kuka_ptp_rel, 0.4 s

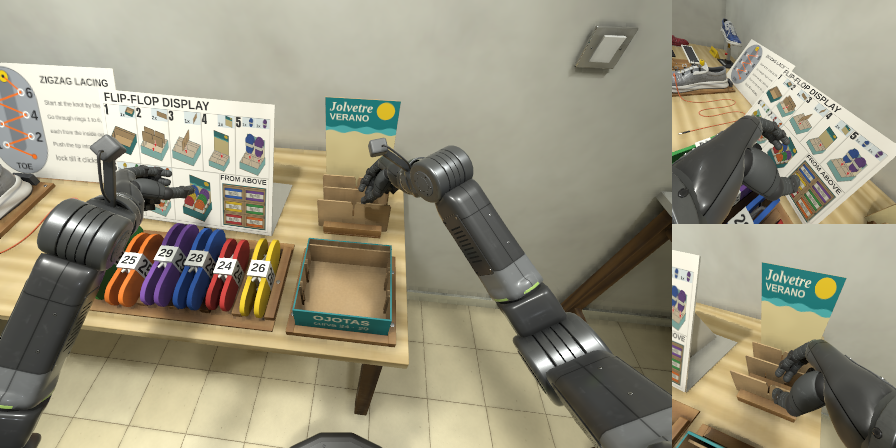R joints 39 17 -31 94 28 -71 51, 580 -64 993, 10 49 -87, 99 -12 5, 16, tips 15 31 124, 23 62 125, 6 63 125, -10 40 66, -21 39 60. L joints 14 36 -7 126 9 -75 102, 516 295 1077, 71 -44 -55, -52 -85 0, 47, tips 15 -16 124, 24 -78 125, 6 -78 125, -10 -40 66, -22 -39 60. Torso joints 372. Base. Head 0 48. Camera 72 1 1463, 67 0 -75, 0 -100 0

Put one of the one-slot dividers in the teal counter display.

R: PTP_REL {A1 -0.04, A2 -0.98, A3 -0.53, A4 -2.26, A5 -0.74, A6 1.81, A7 -0.40}
R: GRIP(16.4)
L: PTP_REL {A1 -1.05, A2 -0.40, A3 -0.52, A4 -1.05, A5 -1.16, A6 1.26, A7 -0.39}
